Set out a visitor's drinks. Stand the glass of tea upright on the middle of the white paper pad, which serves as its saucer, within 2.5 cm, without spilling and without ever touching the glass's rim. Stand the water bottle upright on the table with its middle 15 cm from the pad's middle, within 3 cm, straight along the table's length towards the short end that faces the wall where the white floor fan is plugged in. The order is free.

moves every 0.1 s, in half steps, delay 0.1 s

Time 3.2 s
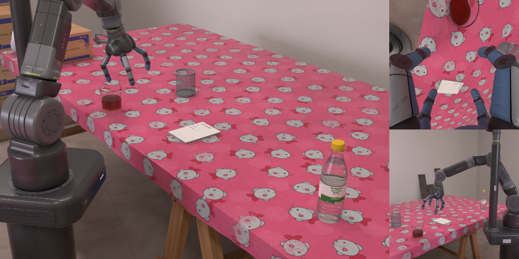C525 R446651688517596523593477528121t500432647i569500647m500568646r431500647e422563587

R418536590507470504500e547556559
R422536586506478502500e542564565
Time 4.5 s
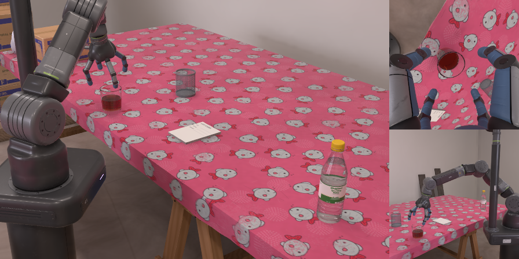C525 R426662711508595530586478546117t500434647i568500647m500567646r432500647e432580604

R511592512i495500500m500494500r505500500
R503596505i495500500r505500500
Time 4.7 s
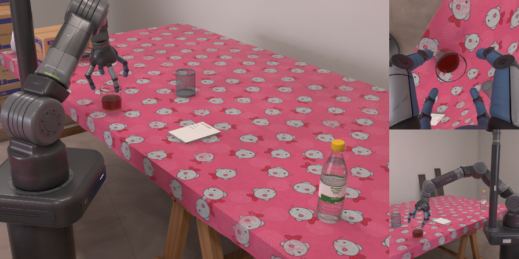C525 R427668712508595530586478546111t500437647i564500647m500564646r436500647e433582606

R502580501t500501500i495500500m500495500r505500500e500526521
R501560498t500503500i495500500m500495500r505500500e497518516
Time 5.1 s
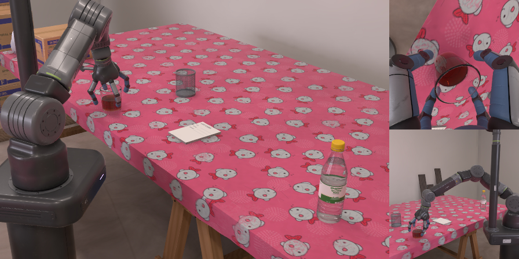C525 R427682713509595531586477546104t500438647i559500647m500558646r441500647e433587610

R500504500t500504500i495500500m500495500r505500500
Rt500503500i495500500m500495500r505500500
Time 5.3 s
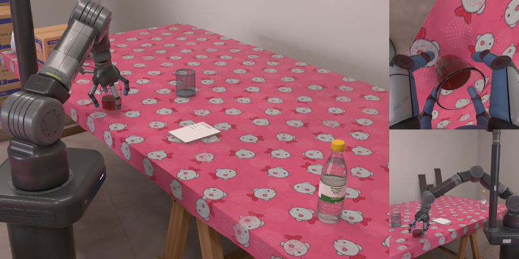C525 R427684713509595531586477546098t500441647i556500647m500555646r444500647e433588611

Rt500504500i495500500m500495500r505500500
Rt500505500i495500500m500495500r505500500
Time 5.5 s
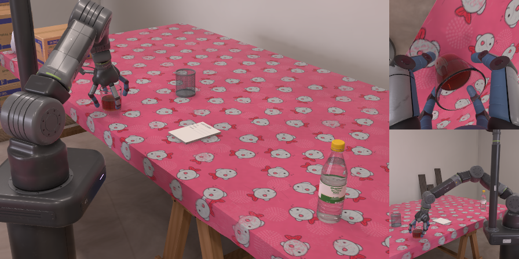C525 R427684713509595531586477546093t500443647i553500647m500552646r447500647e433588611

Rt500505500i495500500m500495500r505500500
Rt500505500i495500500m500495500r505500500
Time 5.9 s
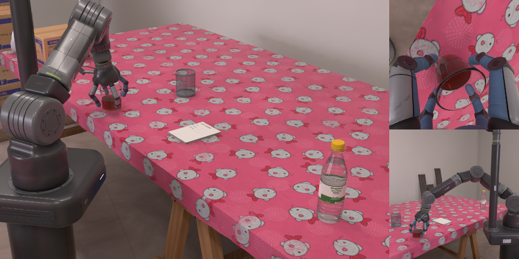C525 R428684713509595531586477546082t500449647i548500647m500547646r452500647e433588611

Rt500505500i499500500m500495500r505500500
Rt500505500i501500500m500501500r505500500
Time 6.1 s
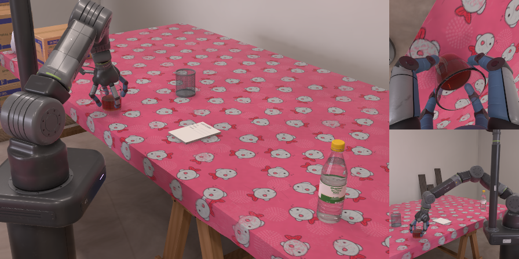C525 R428684713509595531586477546077t500452647i546500647m500544646r455500647e433588611

Rt500505500m500501500r499500500
Rt500507499i488500498m500489498r510500498
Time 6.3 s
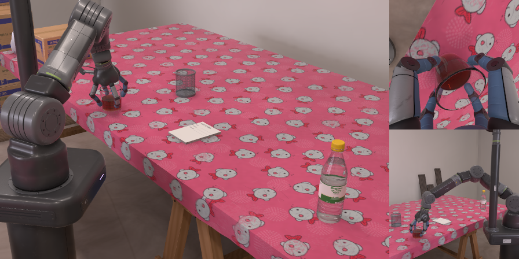C525 R428684713509595531586477546074t500454647i547500647m500544647r456500647e433588611

Rt500513497i476500494m500476494r521500494
Rt500519494i468500490m500467489r531500490
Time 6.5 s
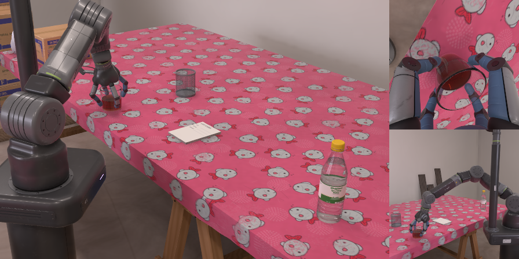C525 R427684713508595531586477546073t500456647i546500647m500545647r456500647e433588611

Rt500519494m500469489r529500490
R500498500
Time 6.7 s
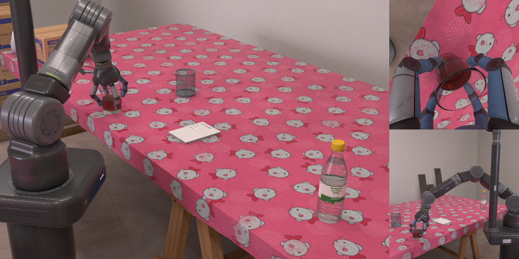C525 R428684713509595531586477546070t500456646i545500646m500542646r458500646e433588611

R500490500
R500478500r528501491
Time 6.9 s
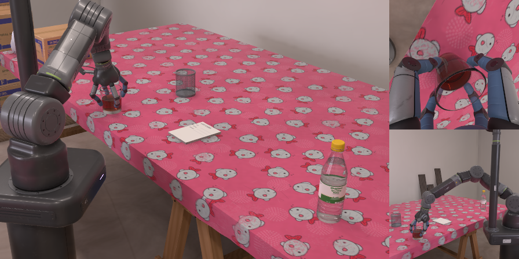C525 R428684713508595531586477546070t500456646i544500646m500542646r458500646e433588611

R499460502
R499450502
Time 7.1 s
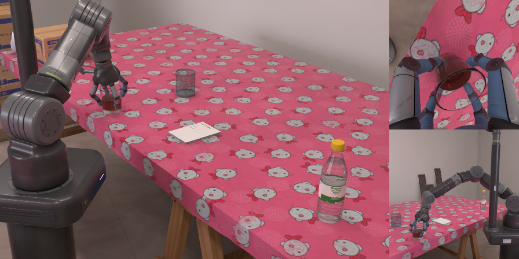C525 R428683713508595531586477546070t500456646i544500646m500542646r458499646e433588611

R500448500
R500458500
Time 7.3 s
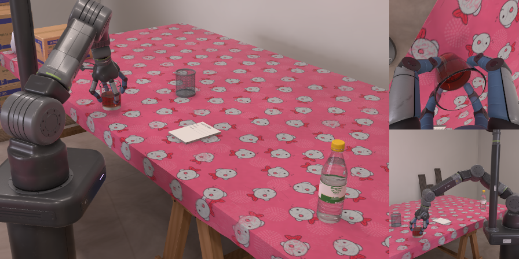C525 R427679713508595531586477546070t500456646i544500646m500542646r458499646e433586609

R500472500
Rm500471490r528502490
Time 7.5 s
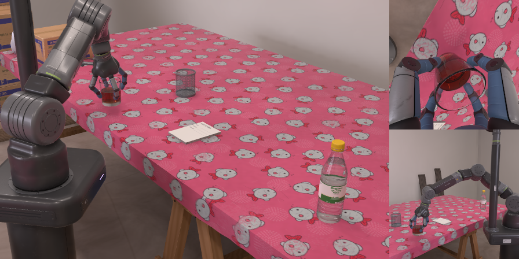C525 R427676713508595531586477546070t500456646i544500646m500542646r458499646e433585608

hold
hold
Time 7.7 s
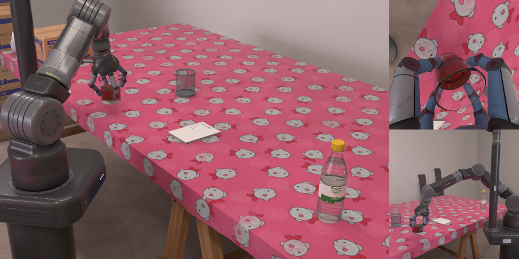C525 R427674713508595531586477546070t500456646i544500646m500542646r458499646e433585608

R511496493
R524494484
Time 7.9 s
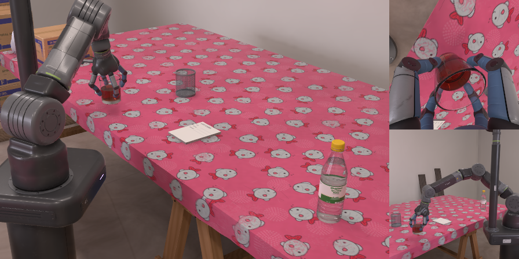C525 R427674713508595531586477546070t500456646i544500646m500542646r458499646e433585608

R547490469500504500500
R566488456500506500500e521470463
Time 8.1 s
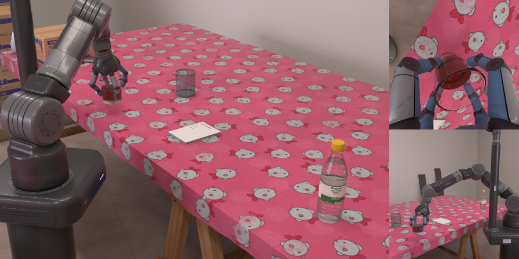C525 R429674712509595531586477546070t500456646i544500646m500542646r458499646e434584607

R588486443500514500500r528503490e523464451
R602486432500522500500e523462446
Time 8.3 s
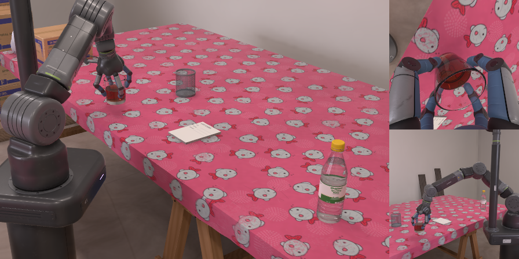C525 R434673709509595531586477545070t500456646i544500646m500542646r458500646e436582604

R610486426500528500500e521462444
R613486423500532500500
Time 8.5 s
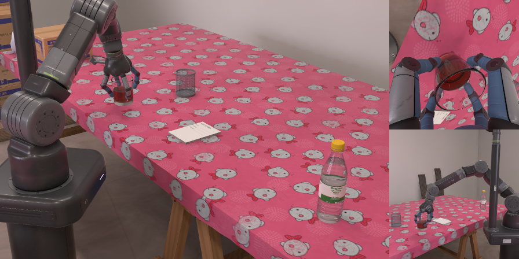C525 R442672704511595530589477540070t500456646i544500646m500542646r458500646e438579600

R613486426500532500500
R614488424498532499500
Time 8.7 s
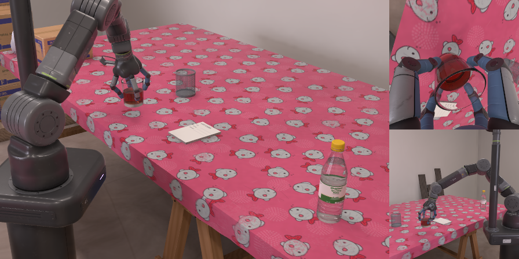C525 R452671697513595529592477532070t500456646i544500646m500542646r458500646e440575595

R614490424498532499500
R614492424499534502500
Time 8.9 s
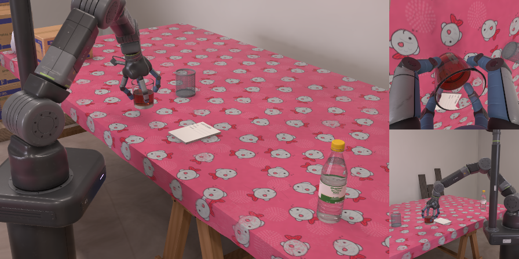C525 R462670691516595528595477523070t500456646i544500646m500542646r458500646e442573590

R614492424500534500500
R613494426500534500500
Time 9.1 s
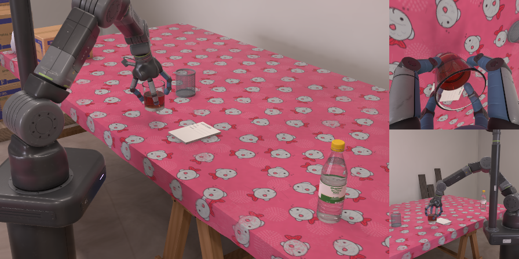C525 R472670684519595526596477514070t500456646i544500646m500542646r458500646e443572586

R613498426500530500500
R612504427500528500500
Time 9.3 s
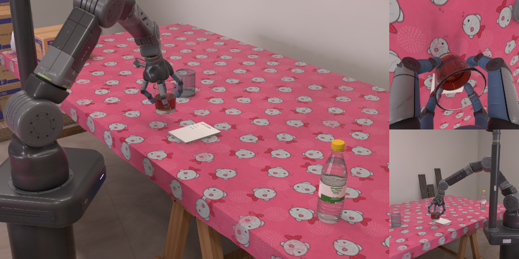C525 R482669677521595524597477504070t500456646i544500646m500542646r458500646e445571583

R601518434500524500500i471502491r528504490
R583532445498516499500
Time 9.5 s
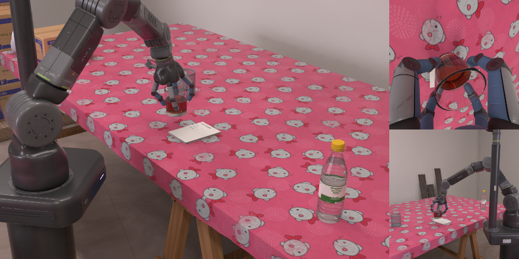C525 R492670671523595522597478495070t500456646i544500646m500542646r458500646e448571580

R556548461498510499500
R534556476
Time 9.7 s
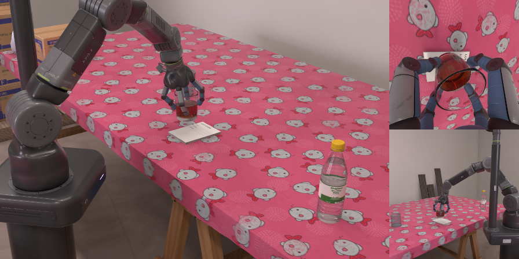C525 R500672666524595520597477489070t500456646i544500646m500542646r458500646e450572578

R515550489
R505536497
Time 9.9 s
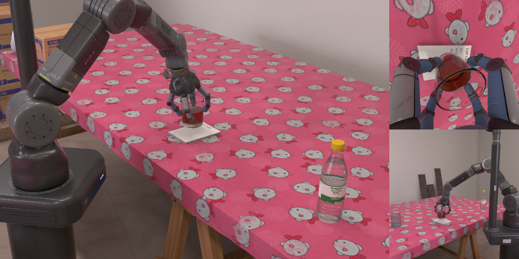C525 R504677663525595520597477488070t500456646i544500646m500542646r458500646e452574579

R500518500
R500508500
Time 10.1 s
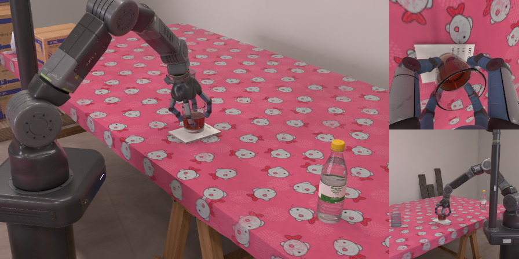C525 R504681663525595520597477488070t500456646i544500646m500542646r458500646e454575580

hold
hold
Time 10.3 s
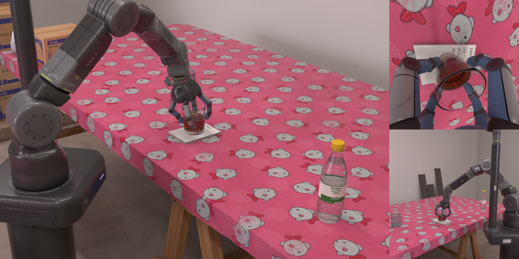C525 R504682663525595519596477488070t500456646i544500646m500542646r458500646e454576580

hold
R500500500502500501500t500510498i485501497m500485497r515502497
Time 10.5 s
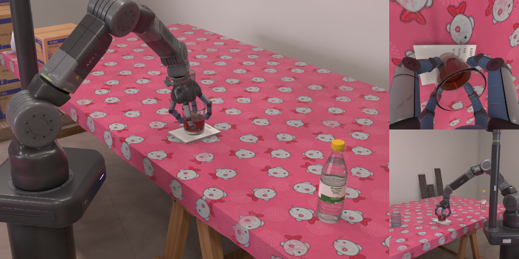C525 R504682663525595519596477488070t500456646i544500646m500542646r458500646e454576580

R500502500t500501500i499500500m500499500r501500500
Rt500499500i501500500m500501500r499500500
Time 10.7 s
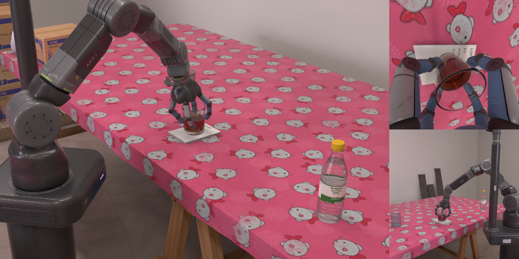C525 R504682663525595520597477488070t500456646i544500646m500542646r458500646e454576580

Rt500498500i501500500m500501500r498500500
Rt500498500i501500500m500501500r498500500
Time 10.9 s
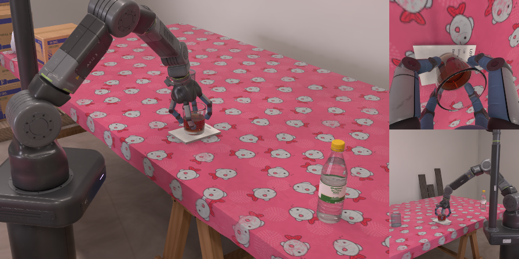C525 R504682663525595520597477488073t500455646i546500647m501545647r457500647e454576580

Rt500497500i502500500m500501500r498500500
Rt500492500i508500500m499509500r491500500
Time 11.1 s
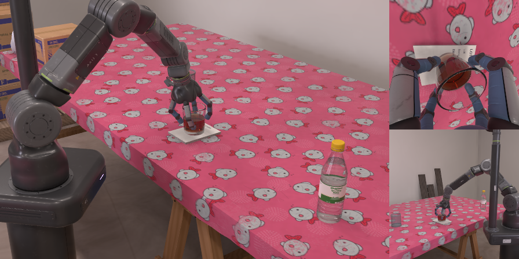C525 R504682663525595520597478487075t500454646i547500647m501545647r456500647e454576580

Rt500488500i514500499m499516499r486500500
Ri510500500m499513500
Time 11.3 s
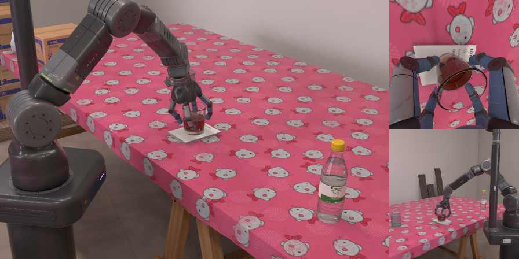C525 R504683663525595520597478487080t500451646i549500647m501547647r454500647e454576580

Ri505500500m500507500
Rm500501500
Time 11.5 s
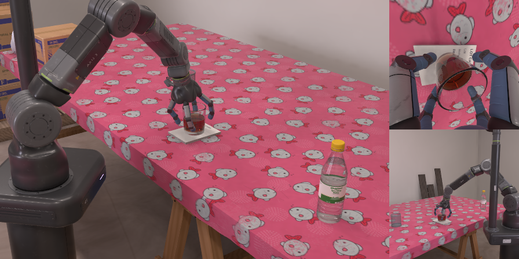C525 R504683663525595520597477487098t500443646i558500646m500558647r444500647e454576580

R500494500
R500480500
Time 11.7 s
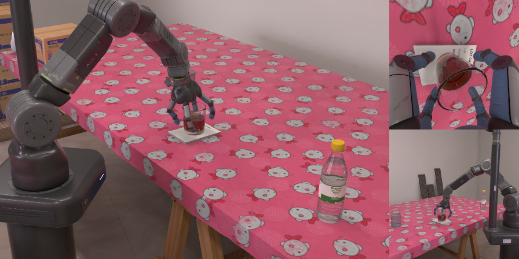C525 R504683663525595520597477487101t500442646i559500647m500559647r442500647e454576580

R500456500
R499424502
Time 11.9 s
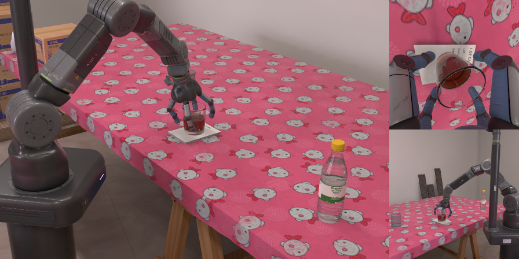C525 R504681663525595520597477487101t500442646i559500647m500559647r442500647e454575579

R500398497
R506380490
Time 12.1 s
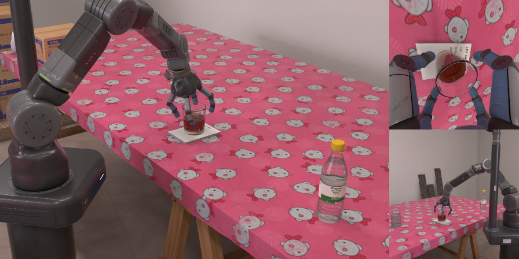C525 R504674663525595520597477487101t500442646i559500647m500559647r442500647e453574578

R517378470500502500500e486470446
R534386442500506500500e489472436
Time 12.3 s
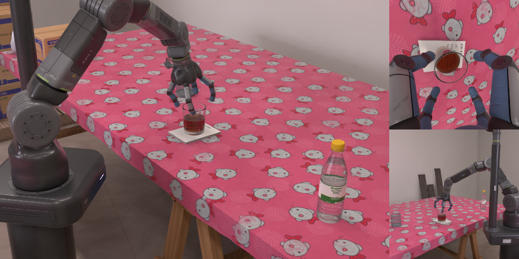C525 R505664662525595520597477487101t500442646i559500647m500559647r442500647e451571575

R551406412499510502500e495476425
R564426391499516502500e495480425
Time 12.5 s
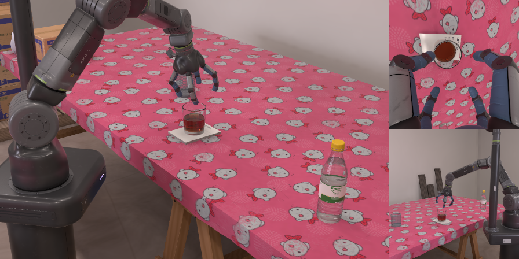C525 R508654656525595520596477486101t500442646i559500647m500559647r442500647e450568569

R571446379499520502500e498486425
R576458373499524502500e494488432
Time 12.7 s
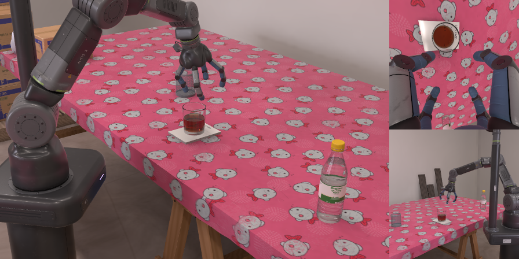C525 R513648647526595518596478481101t500442646i559500647m500559647r442500647e449566563

R578464372499528502500e498492435
R577468369497530500500e497494442
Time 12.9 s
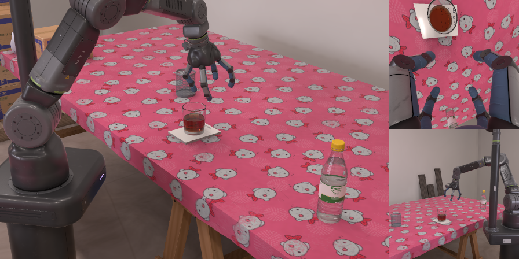C525 R520644636527595516594478474101t500442646i559500647m500559647r442500647e449565556

R577470369498530499500
R577472369498528499500
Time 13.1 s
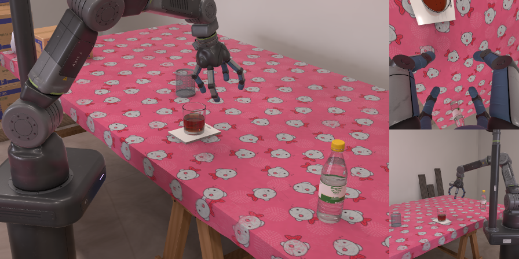C525 R527641625528595513591478466101t500442646i559500647m500559647r442500647e449564551

R577472369500528500500e502504454
R577474369498530499500e508508454
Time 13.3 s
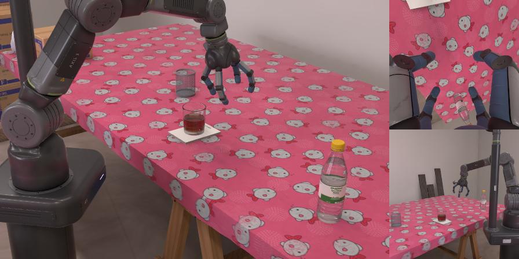C525 R533639613529595511588478459101t500442646i559500647m500559647r442500647e448564547

R577478369498530499500e511510457
R577480369500530497500e511512465
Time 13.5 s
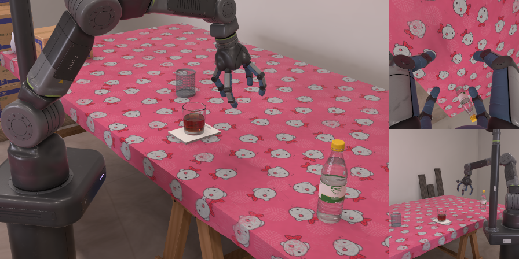C525 R540637602530595508584477451101t500442646i559500647m500559647r442500647e449564543

R579482367500528497500e513514469
R579482367500528497500
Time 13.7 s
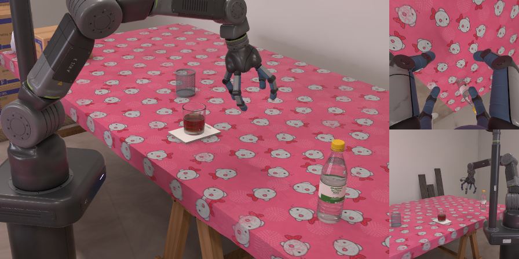C525 R547635590531595505579477444101t500442646i559500647m500559647r442500647e450566540

R579486367500528497500
R577486369501530496500
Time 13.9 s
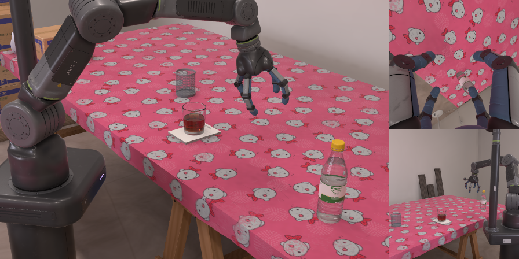C525 R554633579532595503574477437101t500442646i559500647m500559647r442500647e451567537

R577488366501528496500
R577488369501524496500
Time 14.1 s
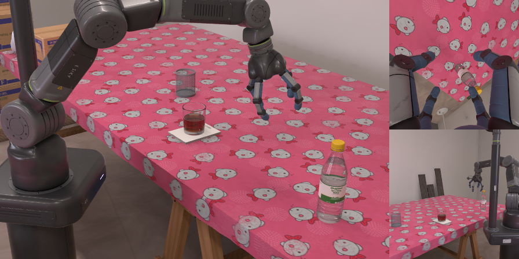C525 R560632567533594500568476431101t500442646i559500647m500559647r442500647e454569534

R576490370500520497500
R571492379500516497500
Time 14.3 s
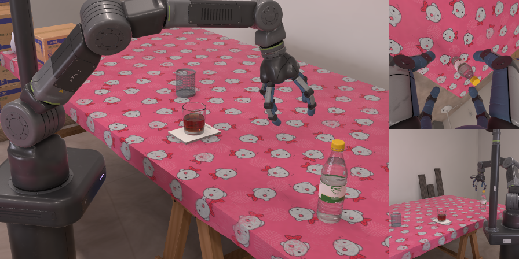C525 R567631556534594498563476426101t500442646i559500647m500559647r442500647e457572532

R560496396
R545496423
